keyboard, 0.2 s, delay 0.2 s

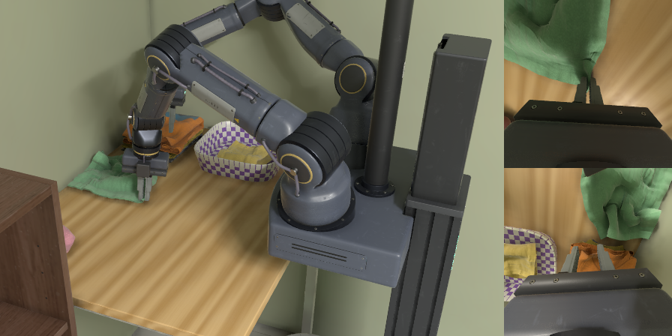R -225 743 1601, -6 99 -8, -100 -5 8, 35. L -253 847 1405, -9 100 0, 100 9 -1, 5. Base. Camera 866, 1 48 88, 100 -3 0

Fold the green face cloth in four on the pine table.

R> a4 f10 s16 i1 q2 L> d4 s20 q1 x5
